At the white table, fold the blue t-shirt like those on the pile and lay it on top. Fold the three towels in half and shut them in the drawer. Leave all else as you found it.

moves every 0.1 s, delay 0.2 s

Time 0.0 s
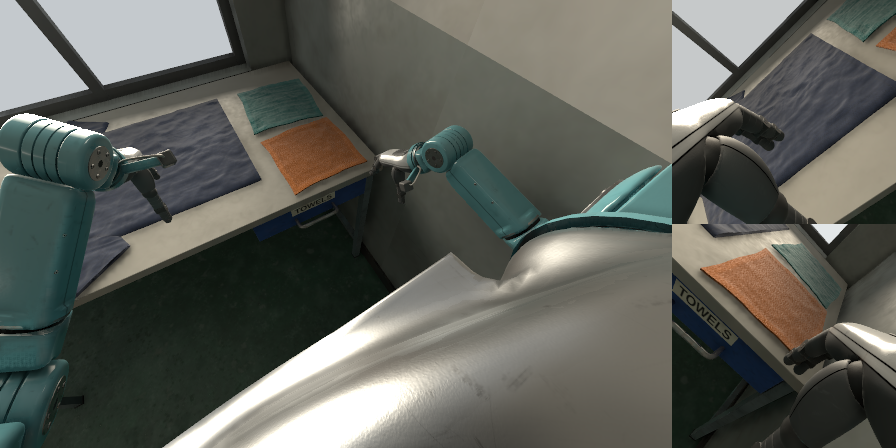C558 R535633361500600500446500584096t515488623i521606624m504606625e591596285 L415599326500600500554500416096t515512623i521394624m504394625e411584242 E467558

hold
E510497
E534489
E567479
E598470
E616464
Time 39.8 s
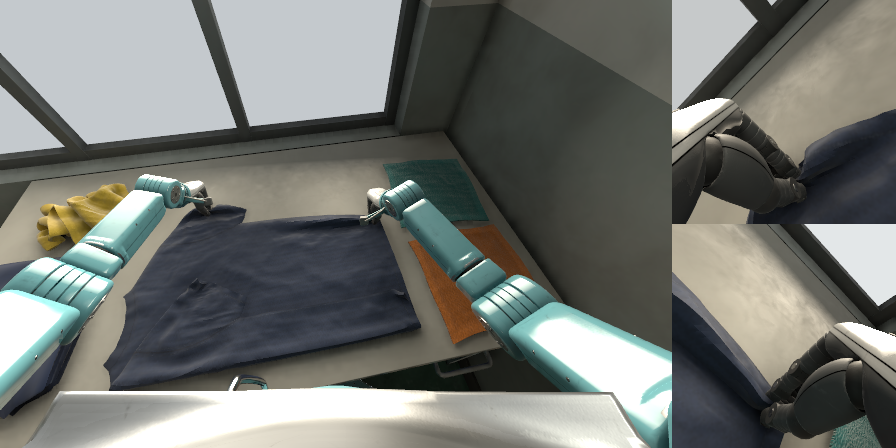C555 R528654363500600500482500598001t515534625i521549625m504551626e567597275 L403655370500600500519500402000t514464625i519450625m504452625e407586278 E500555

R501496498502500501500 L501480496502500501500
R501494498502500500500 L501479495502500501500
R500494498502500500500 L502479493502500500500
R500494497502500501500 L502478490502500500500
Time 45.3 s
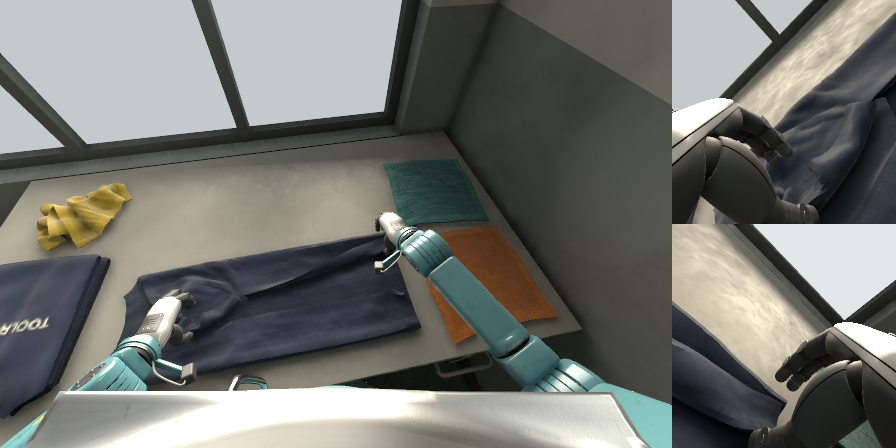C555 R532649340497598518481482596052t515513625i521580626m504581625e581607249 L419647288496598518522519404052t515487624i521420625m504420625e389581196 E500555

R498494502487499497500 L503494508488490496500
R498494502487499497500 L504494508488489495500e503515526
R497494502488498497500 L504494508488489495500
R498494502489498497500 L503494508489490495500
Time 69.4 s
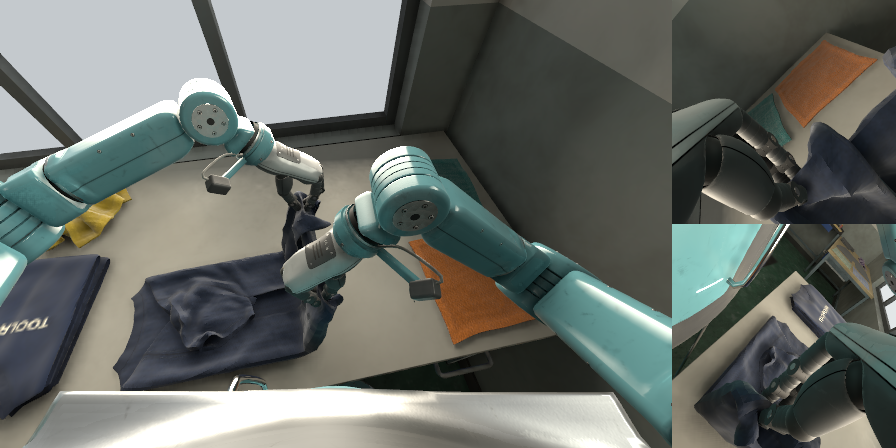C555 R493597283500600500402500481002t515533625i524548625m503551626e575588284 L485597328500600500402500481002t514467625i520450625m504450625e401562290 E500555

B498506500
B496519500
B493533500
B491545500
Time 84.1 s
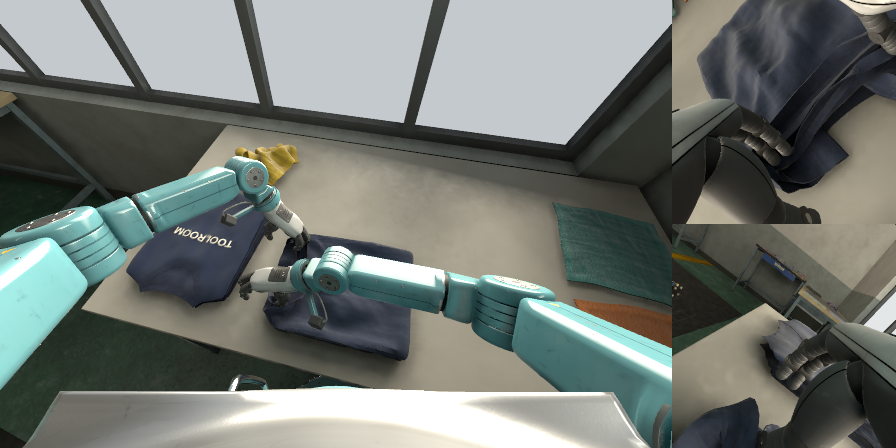C555 R457647299464593494408466522057t515511624i521583625m504583625e563596277 L465646337474596506406473522058t515490624i521417626m504417625e413574290 E500555

R494490503 L487493505500499499500
R500483503500501501500 L492486505499497496500
R502478504500502500500 L494480505499495494500
R502479504500502500500 L496479504499495494500
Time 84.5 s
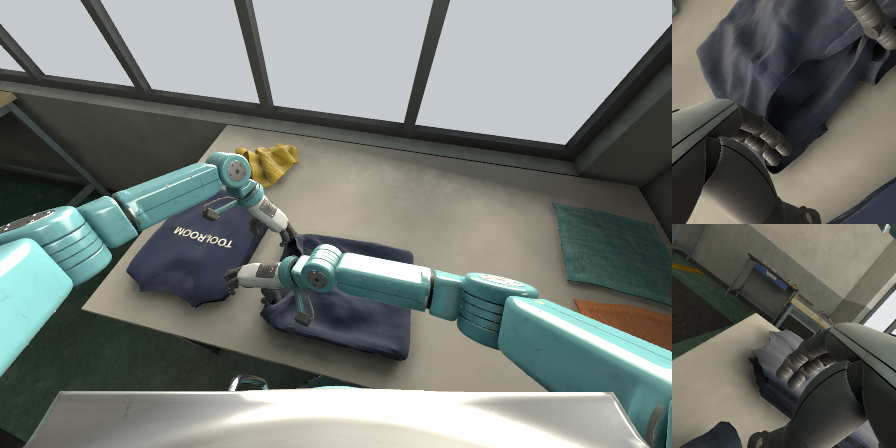C555 R451644301459591495410461522057t515511624i521583625m504583625e559596277 L456645340474596506406474521058t515490624i521417626m504417625e409573289 E500555

R502484503500502500500 L498484503499496495500
R502491502 L500492502499497497500
hold
R500500500 L500500500
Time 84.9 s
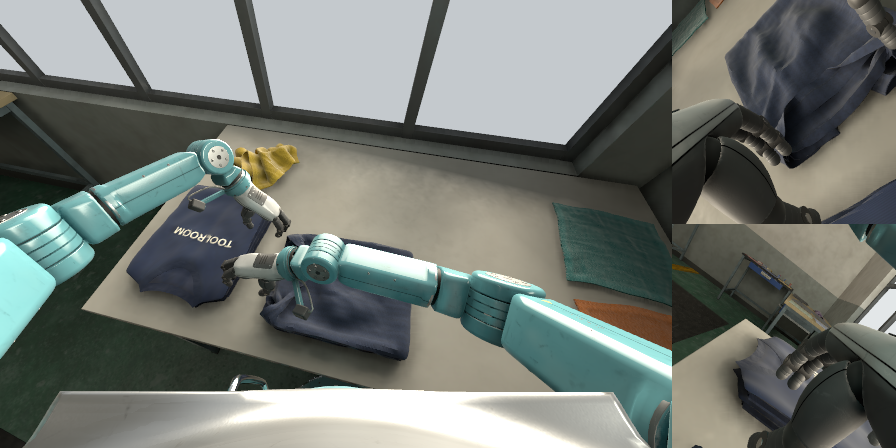C555 R451636302459591496411461524057t515511624i521583625m504583625e561596278 L455637341482598503403482515058t515490624i521417626m504417625e405571288 E500555

hold
R501499500
R510496500501500498500
R520493501501500495500
R531490502501500493500
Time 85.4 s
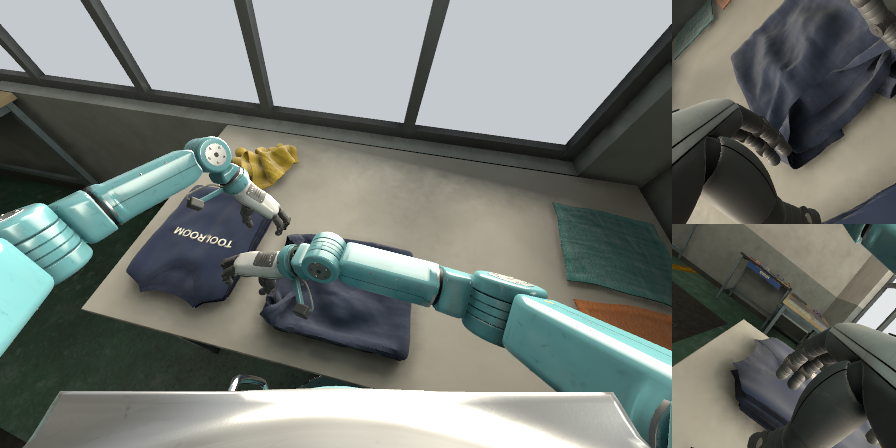C555 R452635302459591497411461524057t515511624i521583625m504583625e561596278 L455636342483598502403483514058t515490624i521417626m504417625e405571288 E500555

R539488504500500492500
R542488505500500491500
R542490505501500492500
R542493506501500493500
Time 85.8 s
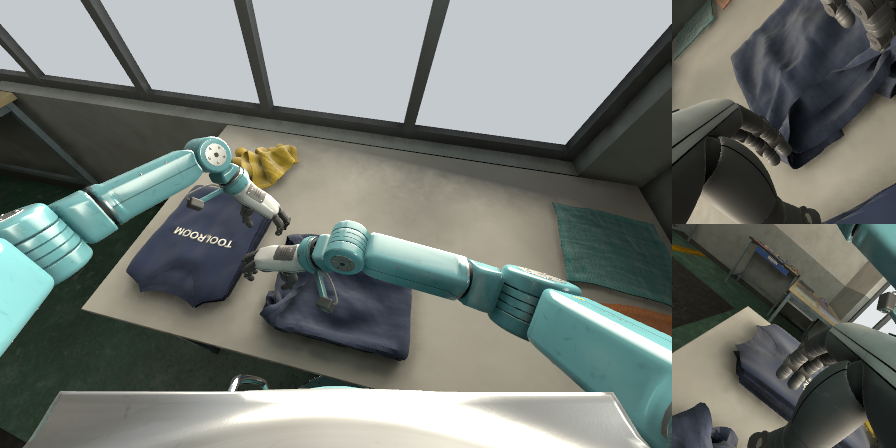C555 R467630304469595498408470524057t515511624i521583625m504583625e571594279 L455636342483598502403483514058t515490624i521417626m504417625e405571288 E500555

R543497507500500493500
R543499508500500493500
R542500508500500494500
R542500509500500494500
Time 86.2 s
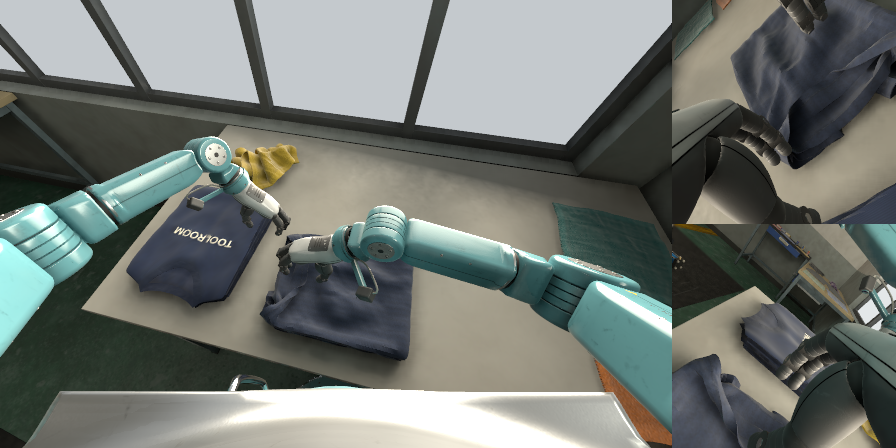C555 R485628306479598499405480524057t515511624i521583625m504583625e585588280 L455636342483598502403483514058t515490624i521417626m504417625e404571288 E500555

R542500511500500494500e528481498
R542501512500499495500
R542502512500499495500
R543503512500500495500
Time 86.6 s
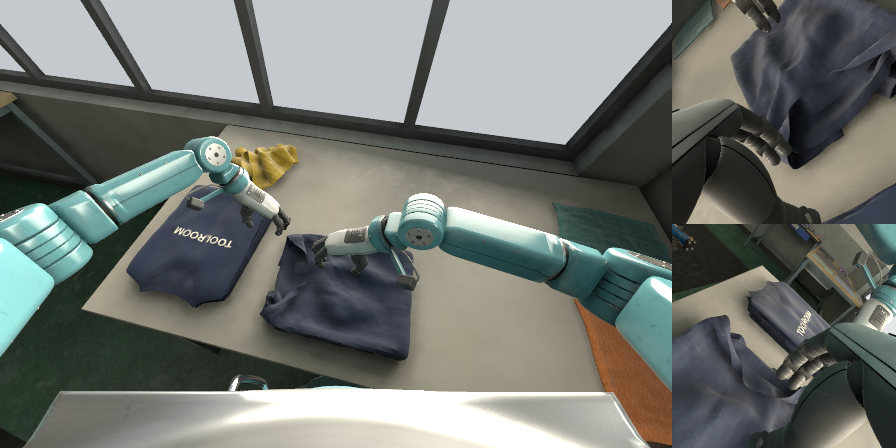C555 R504628311488599500404488524057t515511624i521583625m504583625e598582278 L455636342483598502403483514058t515490624i521417626m504417625e404571288 E500555

R543503514501500495500
R542504515501500496500
R542505515500500496500
R543507516500500496500
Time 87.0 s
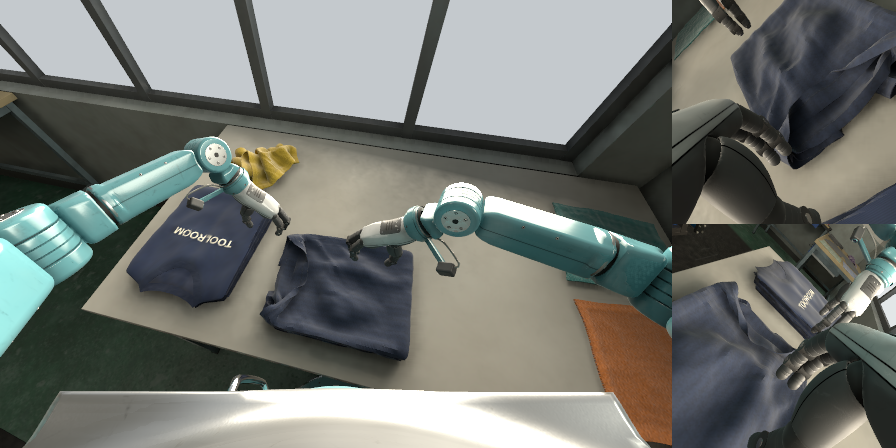C555 R523629316494600501403494523057t515511624i521583625m504583625e608575275 L455636342483598502403483514058t515490624i521417626m504417625e404571288 E500555

R541507516500500497500
R532506513
R522505509500500499500
R512503505
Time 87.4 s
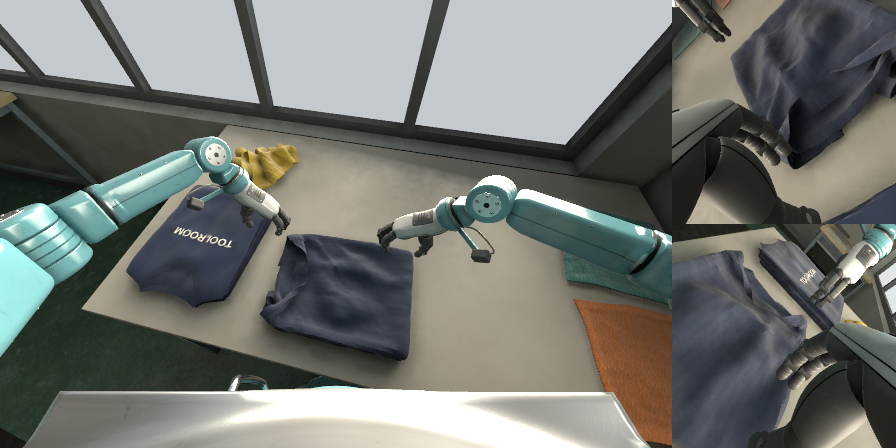C555 R540632323499600501403499523057t515511624i521583625m504583625e614570271 L455636342483598502403483514058t515490624i521417626m504417625e404571288 E500555

hold
hold
hold
L505498495500501501500
L511496489500502501500
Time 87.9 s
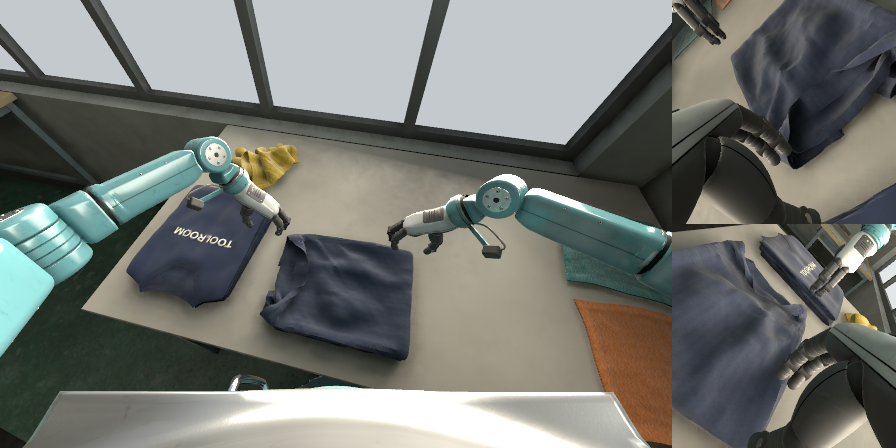C555 R545633325499600501403499523057t515511624i521583625m504583625e616570270 L455636342483598502403483514058t515490624i521417626m504417625e405571288 E500555

L516494484501502502500
L519494481501502502500
L521496480500503502500
L521498480500503502500
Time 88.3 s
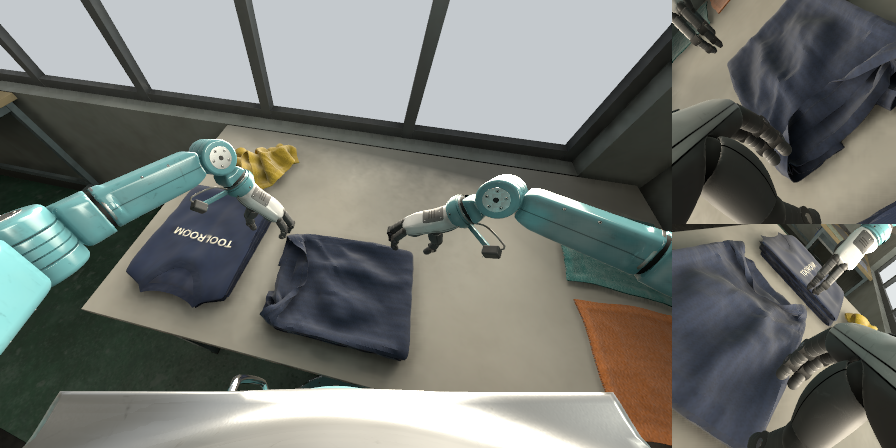C555 R545633325499600501403499523057t515511624i521583625m504583625e616570270 L459635338481598504403481516058t515490624i521417626m504417625e404571287 E500555

L521498480500502502500
L521499480500502502500e504499503
L521501480500502502500
L522503480500501502500
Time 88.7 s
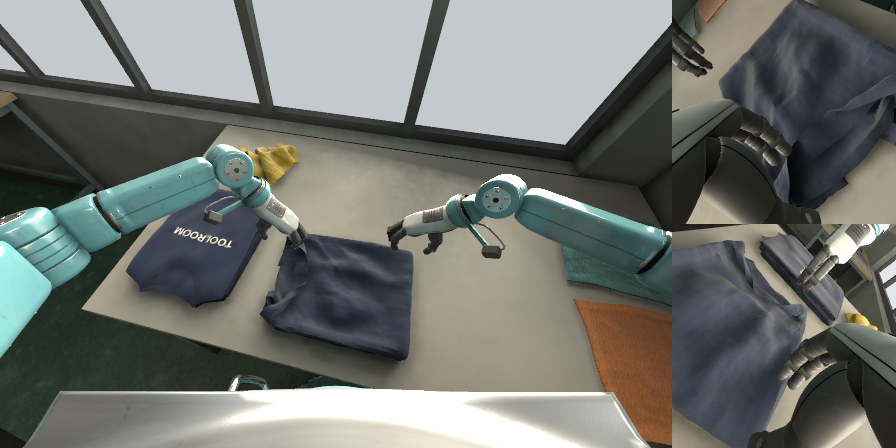C555 R545633325499600501403499523057t515511624i521583625m504583625e616570270 L467633329478597505405478519058t515490624i521417626m504417625e404571287 E500555

L522508478500501502500
L521512479501501502500
L514516485501501502500
L506520491500501501500
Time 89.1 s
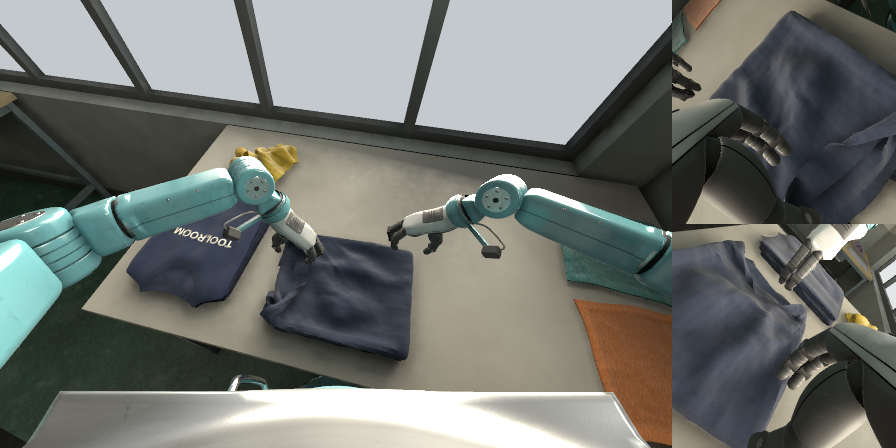C555 R545633325499600501403499523057t515511624i521583625m504583625e616570270 L477635320475597506406474522058t515490624i521417626m504417625e407573288 E500555

L498521496
L492518500
L482511503
L473504506
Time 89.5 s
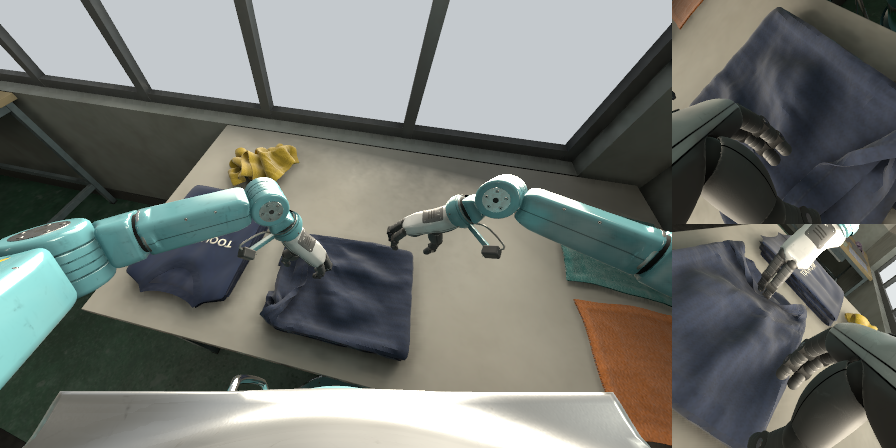C555 R545633325499600501403499523057t515511624i521583625m504583625e616570270 L480643316473596507407472522058t515490624i521417626m504417625e410577287 E500555

L468501507
L468501508
L468501508
L469501508
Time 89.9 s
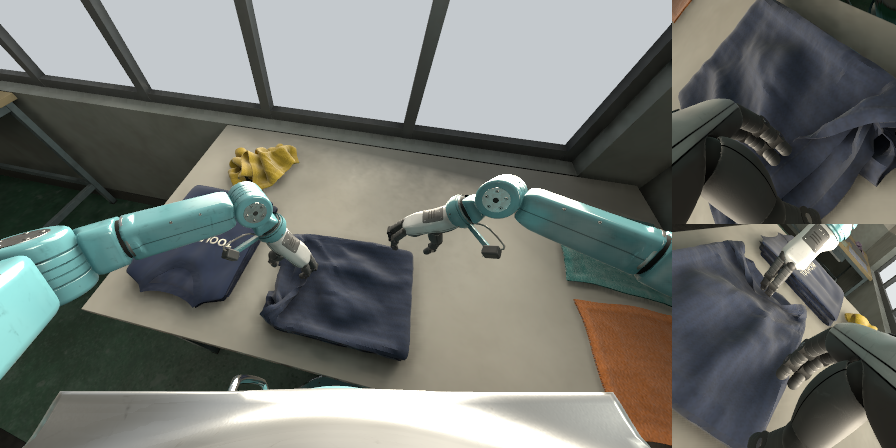C555 R545633325499600501403499523057t515511624i521583625m504583625e616570270 L470646318473596507406473522058t515490624i521417626m504417625e404576284 E500555

L473500506
L479498504500499499500
L484488501499495497500
L488479499499491494500
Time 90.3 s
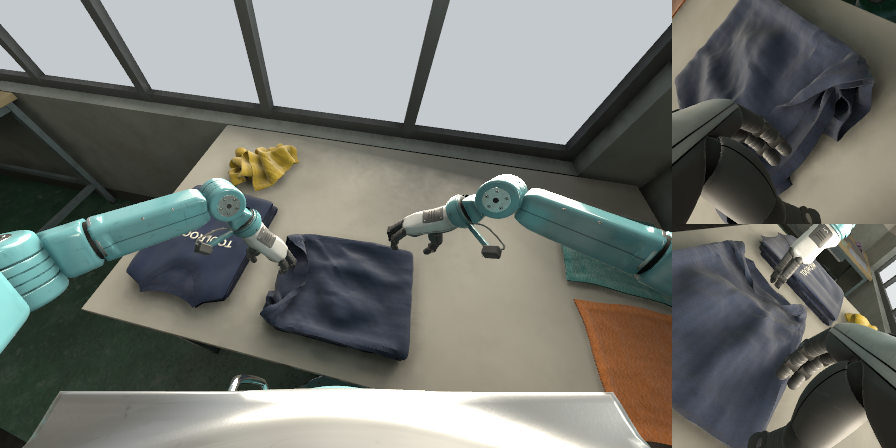C555 R545633325499600501403499523057t515511624i521583625m504583625e616570270 L457646321474596507406473522058t515490624i521417626m504417625e397574281 E500555

L493477498499491493500
L496482497499493495500e486490493
L498489498499496497500
hold
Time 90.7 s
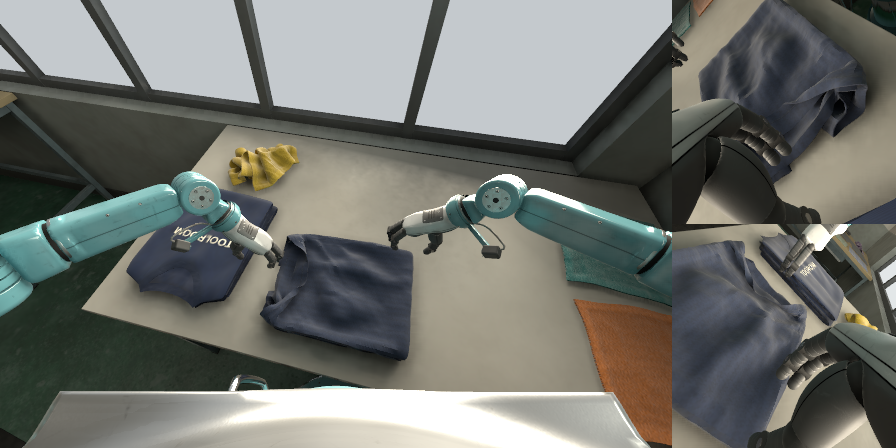C555 R545633325499600501403499523057t515511624i521583625m504583625e616570270 L452639321480598503403480513058t515490624i521417626m504417625e390571276 E500555

hold
hold
L507501499500501501500
L514501499
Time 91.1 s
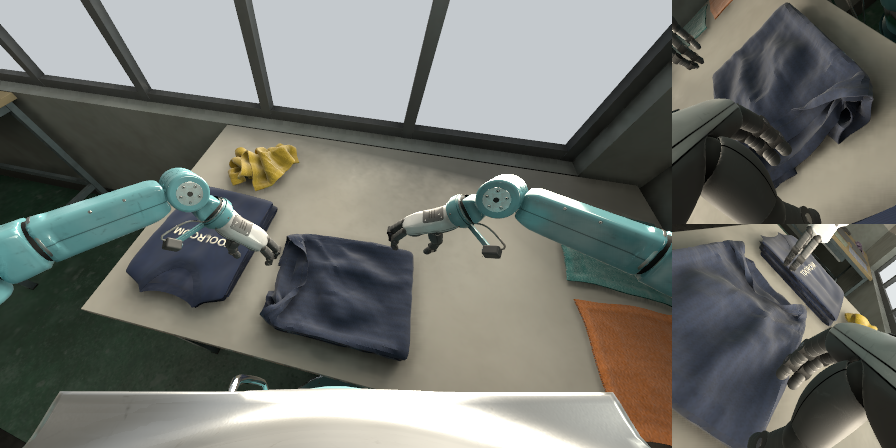C555 R545632325499600501403499523057t515511624i521583625m504583625e616570270 L451636320483599502402483510058t515490624i521417626m504417625e388569275 E500555

L521501498500503502500
L524501497500504503500
L526502497501504503500
L526503496501504503500
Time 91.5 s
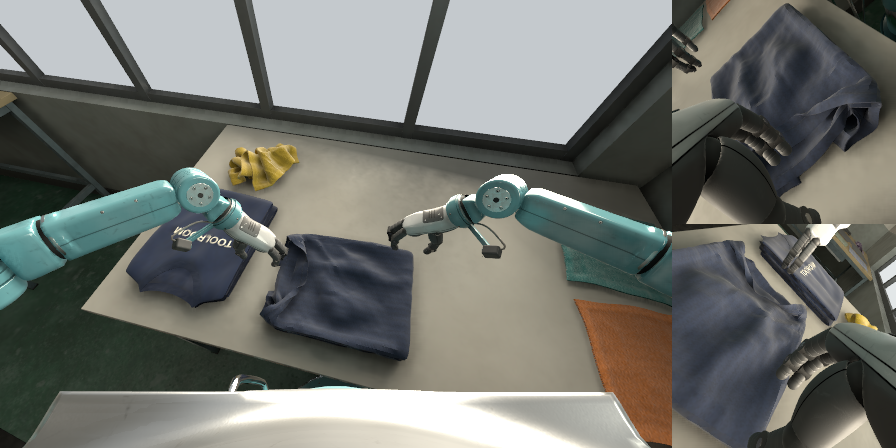C555 R545632325500600501403499523057t515511624i521583625m504583625e616570270 L457637319481598502402481512058t515490624i521417626m504417625e391570278 E500555

L525504496500504503500
L525505496500503503500
L526508495501503503500
L525511495501503503500
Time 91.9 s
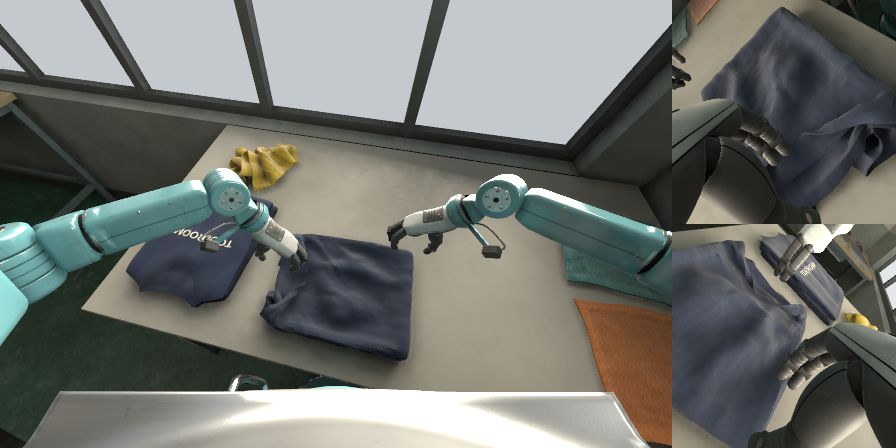C555 R545632325500600501403499523057t515511624i521583625m504583625e616570270 L467638318477597504404477518058t515490624i521417626m504417625e399573283 E500555

L517516496501503502500
L509520498
L501521499
L495517500
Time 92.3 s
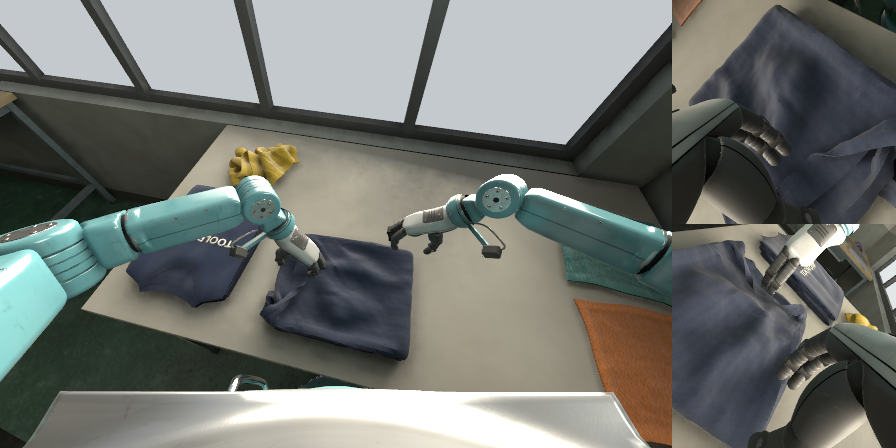C555 R545632325500600501403499523057t515511624i521583625m504583625e616570270 L477642316473596506406472522058t515490624i521417626m504417625e408576286 E500555

L485510503500500500500
L477504506
L472501507
L471500507500500501500e484491496
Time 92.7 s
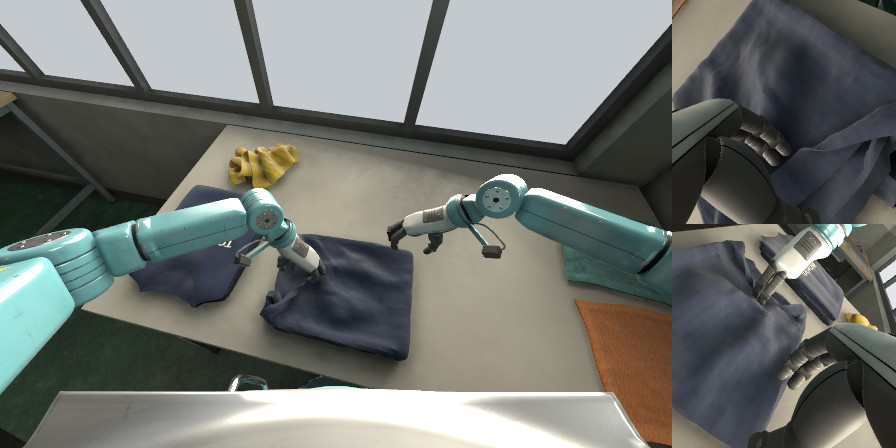C555 R545632325499600501403499523057t515511624i521583625m504583625e616570270 L475650316473596506406472522058t515490624i521417626m504417625e408579285 E500555

L471500507501500504500
L472499507502500507500
L476498505501500507500
L481496505501499505500
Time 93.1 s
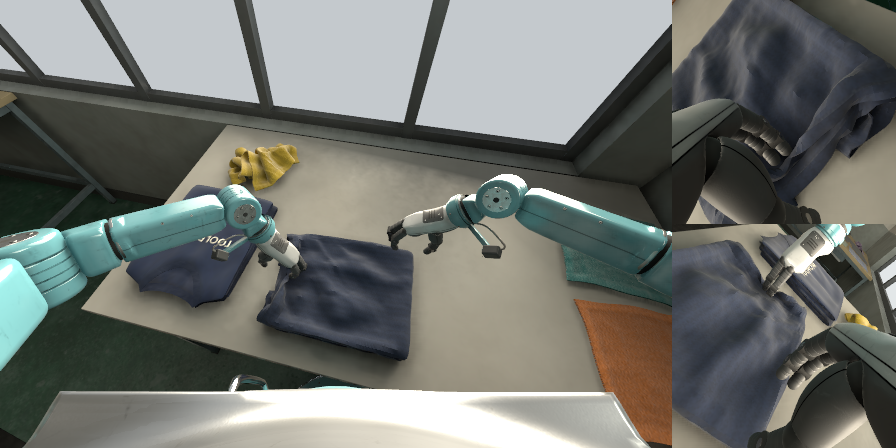C555 R545632325499600501403499523057t515511624i521583625m504583625e616570270 L463650320471595507407470522058t515490624i521417626m504417625e402576283 E500555

L487493502500497501500
L492488499499494497500
L493480497499490493500
L494476495499487490500
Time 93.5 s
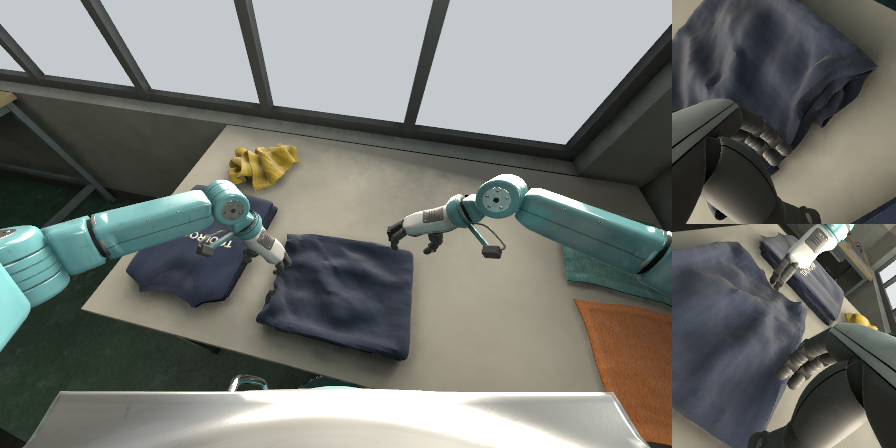C555 R545633325499600501403499523057t515511624i521583625m504583625e616570270 L454648321464593508409464520058t515490624i521417626m504417625e398573282 E500555

L495478495499488490500
L497484496499491492500
L499491498500495496500
hold
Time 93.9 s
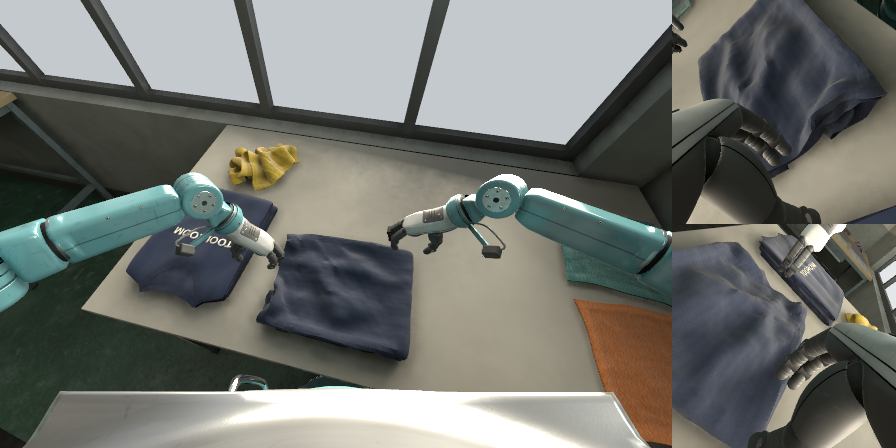C555 R545632325499600501403499523057t515511624i521583625m504583625e616570270 L452639319475597501403475505058t515490624i521417626m504417625e390570276 E500555

hold
hold
B498498502
B493491509
B487480519
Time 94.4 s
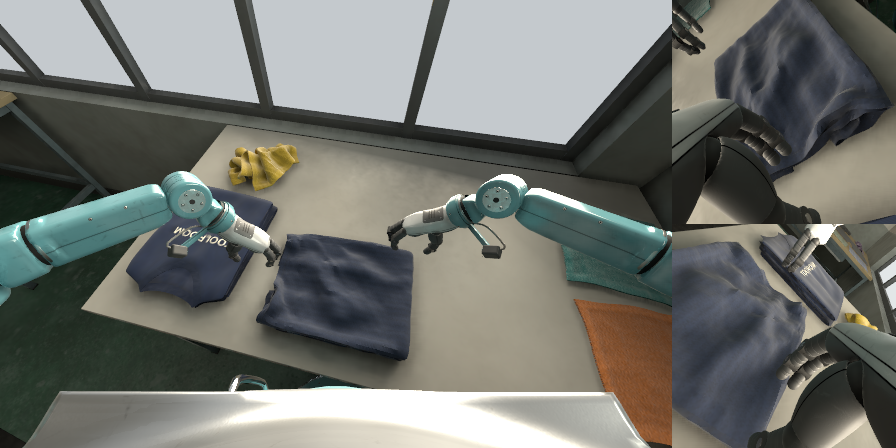C555 R545633325499600501403499523057t515511624i521583625m504583625e616570270 L452637319479598500402479500058t515490624i521417626m504417625e388569274 E500555

L502499499500500500500 B480470529
B474461538
B470454544
B468450548
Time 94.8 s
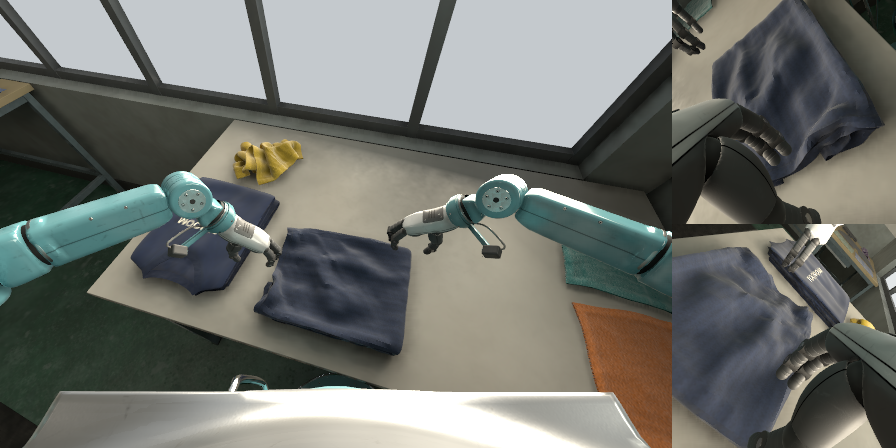C555 R545633324500600500403500523057t515511624i521583625m504583625e616570270 L452637319479598500402479500058t515490624i521417626m504417625e388569274 E500555

B466448550
B466447551
B468449549
B470454545
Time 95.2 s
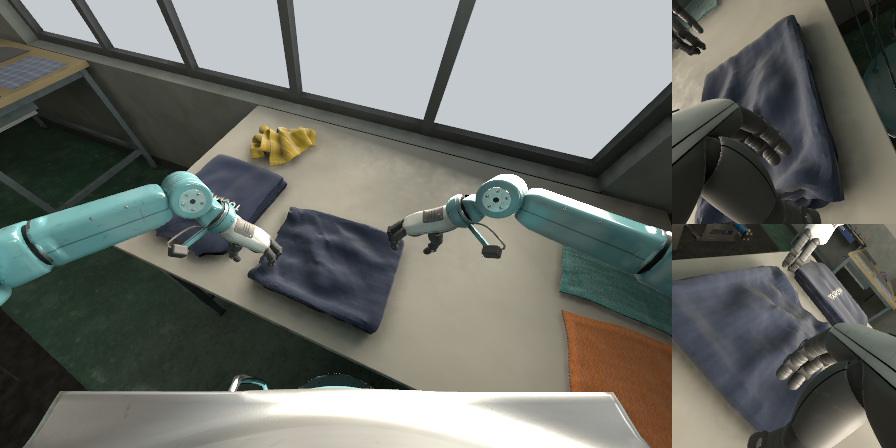C555 R545633325500600501403499523057t515511624i521583625m504583625e616570270 L452637319479598500402479500058t515490624i521417626m504417625e388569274 E500555

B474461539
B479469531
B485478522
B492488512
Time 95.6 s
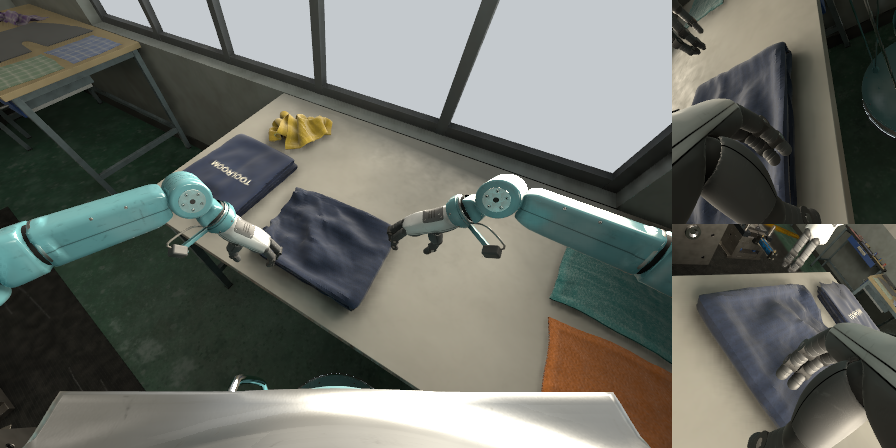C555 R545632325499600501403499523057t515511624i521583625m504583625e615570270 L452637319479598500402479500058t515490624i521417626m504417625e387569275 E500555

hold
hold
hold
hold
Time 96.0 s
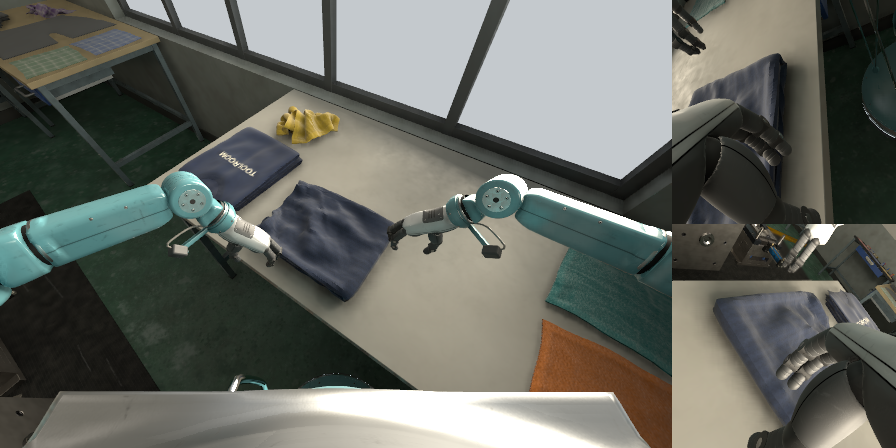C555 R545632325499600501403499523057t515511624i521583625m504583625e615570270 L452637319479598500402479500058t515490624i521417626m504417625e387569275 E500555

hold
hold
hold
hold
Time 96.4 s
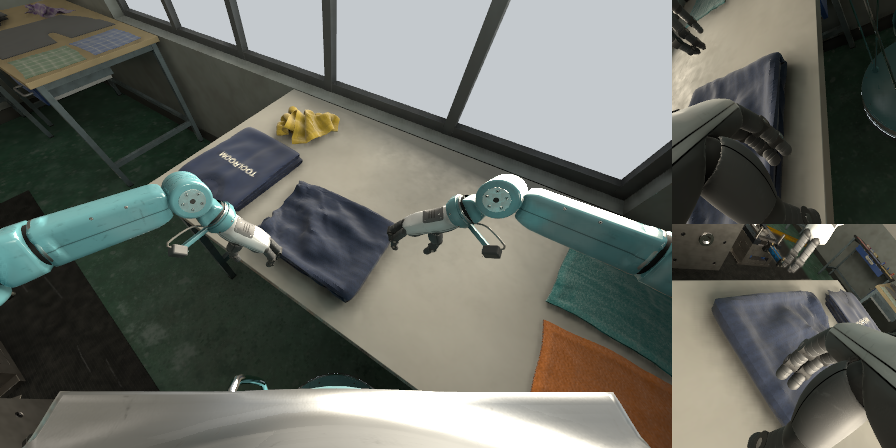C555 R545632325499600501403499523057t515511624i521583625m504583625e616570270 L452637319479598500402479500058t515490624i521417626m504417625e388569275 E500555

Le499491505
Le498485508
Le498484508
Rt500499500i500501500m500501500 Lt500501500i500499500m500499500e499485507
R500500501t500496500i500504500m500504500 L504499501500497499500t500503500i500497500m500497500
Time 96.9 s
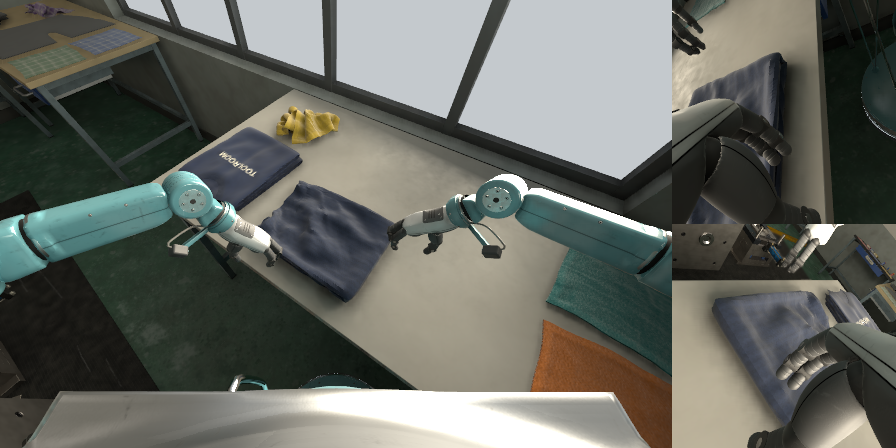C555 R545632325500600501403499523057t515511624i521583625m504583625e616570270 L452637319479598500402479500058t515490624i521417626m504417625e387566276 E500555

R500501503500501500500 L510498502500493499500
R500501505500502500500 L517497502500488498500
R499500507500503500500 L523496503500484498500i500499500e505501506
R499500508500503500500 L525496503500482498500e507501507
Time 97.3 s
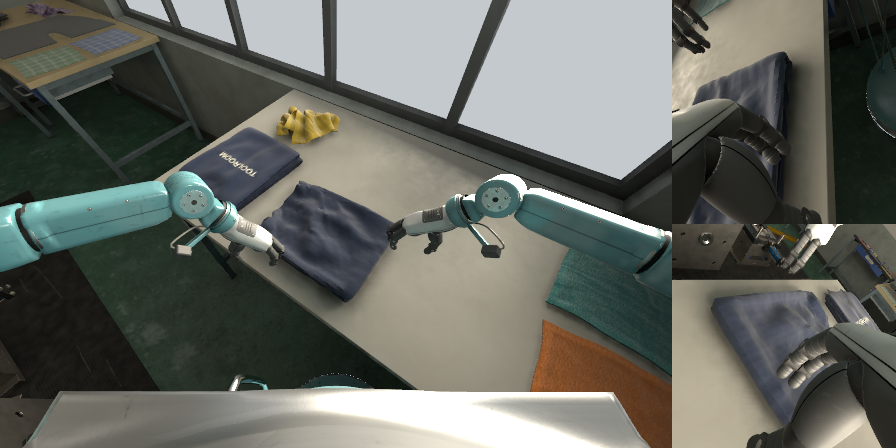C555 R545633325500600501403499524063t515508624i521586625m504586625e616570270 L454637319480598499402480496062t515492624i521415626m504415625e388562279 E500555

R499501508500503500500 L525496503501482498500
R499501508500503500500 L524496503501482497500
R499501507500503500500 L524497503501482497500
R499501508500503500500 L523497503501481498500
